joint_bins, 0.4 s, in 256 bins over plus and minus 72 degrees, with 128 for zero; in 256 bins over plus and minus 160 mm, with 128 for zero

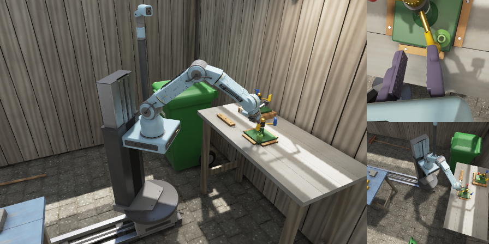R joints 6 43 10 83 24 48 81, 703 97 147, 29 51 -81, 87 -49 1, 28. Torso joints 525. Base. Camera 656 -1247 832, -26 84 -48, 96 30 0

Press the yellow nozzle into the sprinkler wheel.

127 125 127 126 126 133 129 101 128 128 128 128
